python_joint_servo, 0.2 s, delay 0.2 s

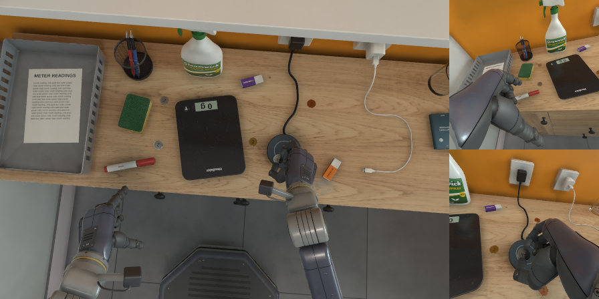R joints 26 20 -46 93 -1 -64 56, 569 -113 79, 22 35 -91, 91 -42 6, 10, tips 18 28 106, 18 63 108, 6 43 68, -10 41 60, -22 41 54. L joints 71 31 -73 136 23 -98 52, 407 201 214, 15 -29 -94, -93 -37 -4, 72, tips 15 12 123, 15 -106 124, 6 -44 75, -10 -40 66, -22 -39 60. Torso joints 614. Camera 449 19 950, 15 0 -99, 7 -100 1
right.servo_j([0.453, 0.354, -0.796, 1.631, -0.019, -1.113, 0.982])
right.gripper.move(0.010)
right.move_thumb(0.018, 0.028, 0.106)
right.move_index(0.018, 0.063, 0.108)
right.move_middle(0.006, 0.043, 0.068)
right.move_ring(-0.010, 0.041, 0.060)
right.move_little(-0.022, 0.041, 0.054)
left.servo_j([1.243, 0.543, -1.268, 2.378, 0.397, -1.712, 0.904])
left.gripper.move(0.072)
left.move_thumb(0.015, 0.012, 0.123)
left.move_index(0.015, -0.106, 0.124)
left.move_middle(0.006, -0.044, 0.075)
left.move_ring(-0.010, -0.040, 0.066)
left.move_little(-0.022, -0.039, 0.060)
torso.move(0.614)

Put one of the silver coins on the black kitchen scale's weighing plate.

right.servo_j([0.198, 0.538, -0.840, 1.403, 0.007, -1.106, 1.179])
right.gripper.move(0.008)
right.move_thumb(0.018, 0.030, 0.106)
right.move_index(0.019, 0.060, 0.106)
right.move_little(-0.021, 0.041, 0.054)
left.servo_j([1.245, 0.542, -1.270, 2.379, 0.397, -1.711, 0.903])
left.move_index(0.016, -0.106, 0.124)
left.move_middle(0.006, -0.043, 0.075)
left.move_ring(-0.010, -0.040, 0.067)
left.move_little(-0.021, -0.039, 0.060)
